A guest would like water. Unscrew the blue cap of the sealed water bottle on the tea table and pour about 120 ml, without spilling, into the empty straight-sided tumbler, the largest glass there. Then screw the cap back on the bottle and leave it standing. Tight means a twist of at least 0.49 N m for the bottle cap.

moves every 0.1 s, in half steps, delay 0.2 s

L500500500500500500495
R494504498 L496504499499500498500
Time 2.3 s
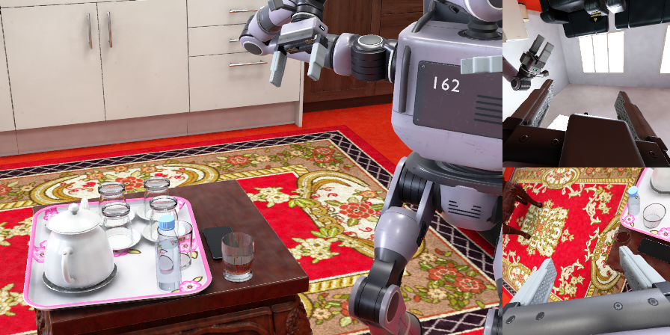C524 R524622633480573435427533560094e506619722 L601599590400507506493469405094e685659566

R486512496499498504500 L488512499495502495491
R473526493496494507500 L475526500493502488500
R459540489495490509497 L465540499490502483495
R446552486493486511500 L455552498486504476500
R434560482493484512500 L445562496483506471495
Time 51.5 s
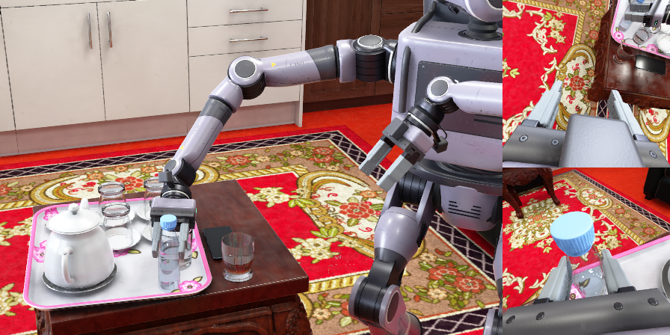C524 R458704593496544410400499504045e498636685 L561659594437575480470501595070e656611565

hold
hold
hold
hold
hold
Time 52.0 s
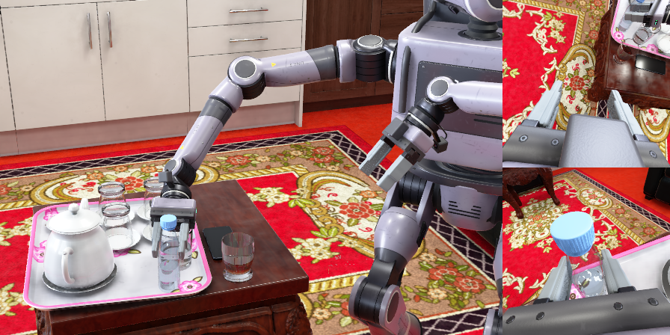C524 R458704593496544410400500504045e498636685 L561659594437575480470501595070e656611565

hold
hold
hold
hold
hold
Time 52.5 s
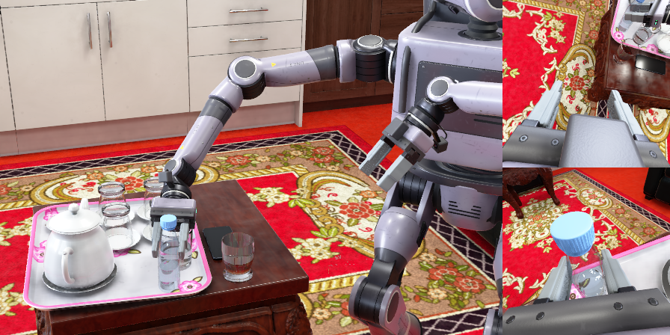C524 R458704593496544410400499504045e498636685 L561659594437575480470501595070e656611565

hold
hold
hold
hold
hold
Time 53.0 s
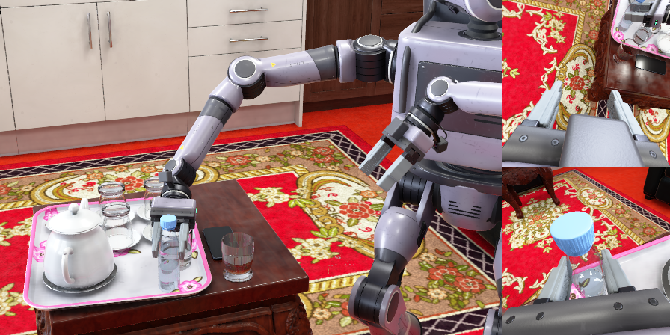C524 R458704593496544410400499504045e498636685 L561659594437575480470501595070e656611565

hold
hold
hold
hold
hold
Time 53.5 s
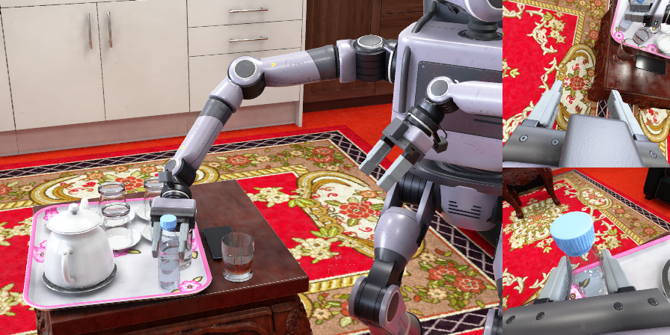C524 R458704593496544410400499504045e498636685 L561659594437575480470501595070e656611565

hold
R500500500501500498539
hold
hold
hold
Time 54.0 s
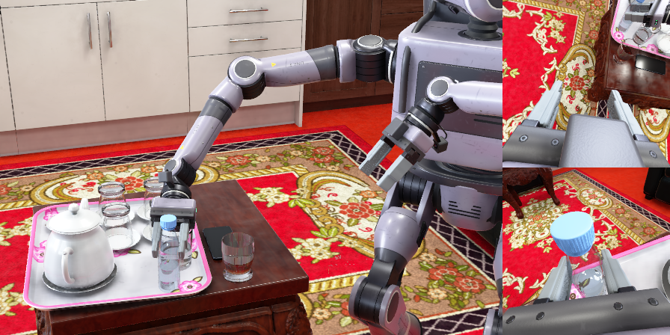C524 R458704593497544410400500504045e498636685 L561659594437575480470501595070e656611565

hold
hold
hold
R500498506
R499492512
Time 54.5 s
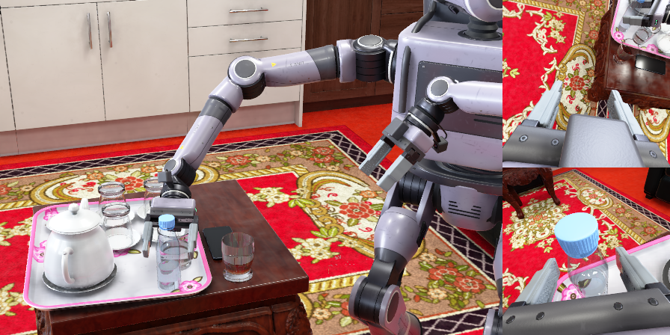C524 R458704593497544410400500504084e498636685 L561659594437575480470501595070e656611565

R499484520
R500474529
R501462542
R501450552
R502440554
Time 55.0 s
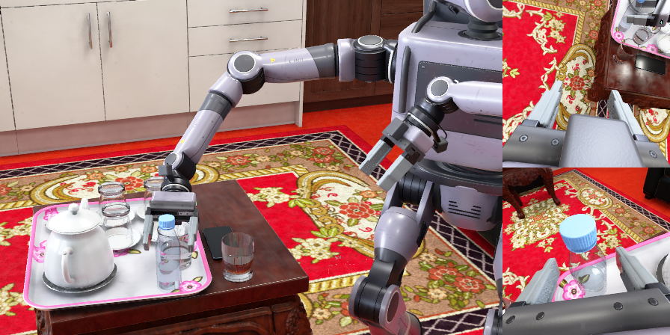C524 R458700599497545411400500504084e498632693 L561659594437575480470501595070e656611565

R502432554
R501424550
R500418548500500500500
R501422542
R501430535
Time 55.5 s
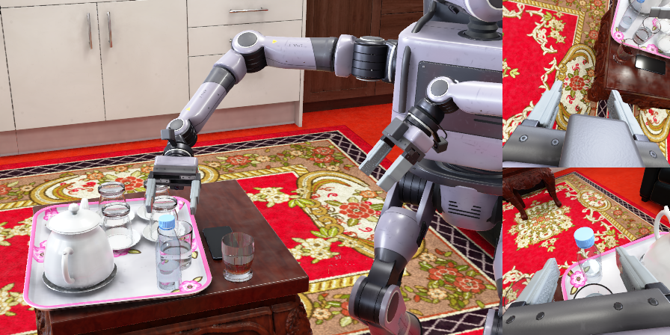C524 R459682613497544410400500504084e502626714 L561659594437575480470501595070e656611565

R499446527
R500462516
R500482508
hold
R499500502
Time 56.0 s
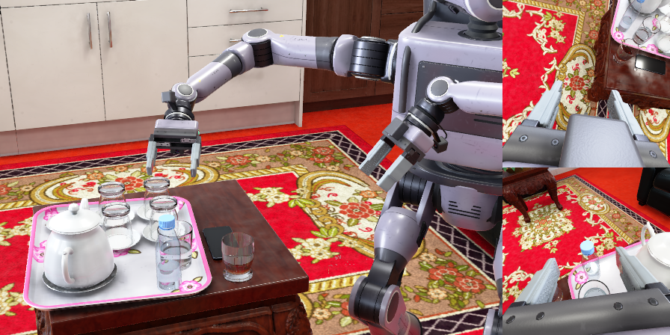C524 R459667620497544410400500504084e506628724 L561659594437575480470501595070e656611565

R500500500
hold
hold
R500500500
hold
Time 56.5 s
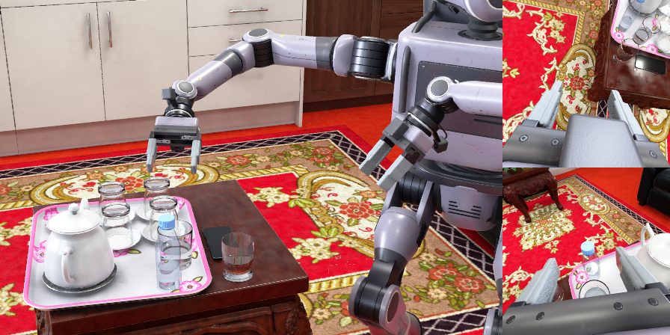C524 R459667620497544411400500504084e506628724 L561659594437575480470501595070e656611565

hold
hold
hold
hold
hold
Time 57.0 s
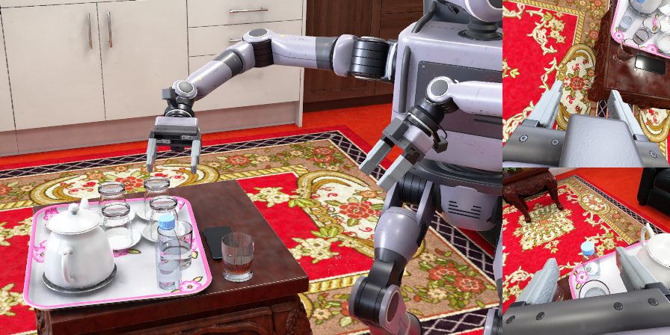C524 R459667620497545411400500503084e506628724 L561659594437575480470501595070e656611565

hold
hold
hold
hold
hold
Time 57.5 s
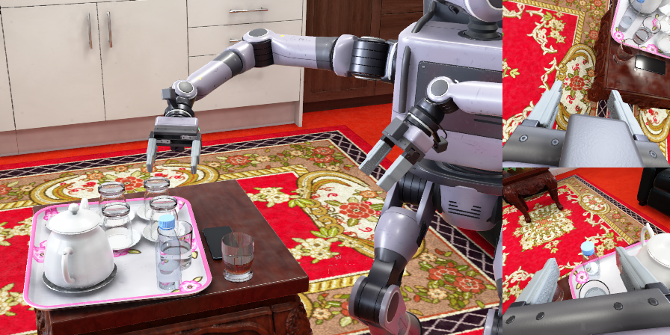C524 R459667620497545411400500504084e506628724 L561659594437575480470501595070e656611565

done
